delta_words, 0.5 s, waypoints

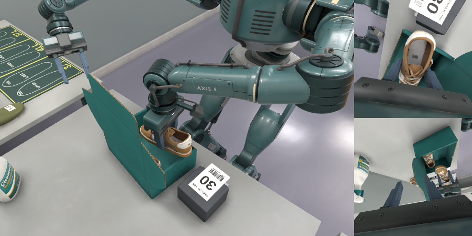R -293 429 595, 31 71 -63, 90 0 44, 52. L -28 523 445, 3 100 5, -56 6 -83, 51. Base. Camera 666, 0 71 70, 100 0 0

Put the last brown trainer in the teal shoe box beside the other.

R right 1 near 1 tipaway 0 L left 33 down 51 away 41 tipaway 1 cw 14 close 4 B500500500
